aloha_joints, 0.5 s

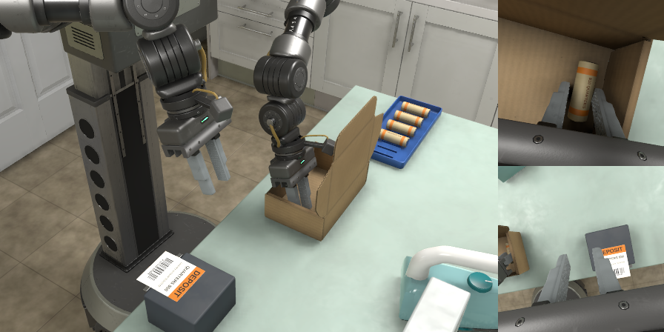R joints 125 49 -117 107 -71 6 -38, 568 -365 275, 34 2 -94, 7 -100 0, 30. L joints 90 -15 -118 68 -56 -10 1, 577 -102 27, 35 -10 -93, 7 -99 13, 30. Torso joints 782. Base. Camera 1031 -893 863, -47 62 -62, 80 60 0
[1.569, -0.269, -2.059, 1.190, -0.982, -0.178, 0.019, 0.28, 2.189, 0.860, -2.045, 1.866, -1.247, 0.101, -0.655, 0.28, 0.782, 0.000, 0.000, 0.000]

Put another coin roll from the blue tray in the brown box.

[1.702, -0.180, -1.963, 1.356, -1.080, -0.143, 0.074, 0.28, 2.189, 0.859, -2.045, 1.866, -1.248, 0.102, -0.654, 0.28, 0.782, 0.000, 0.000, 0.000]
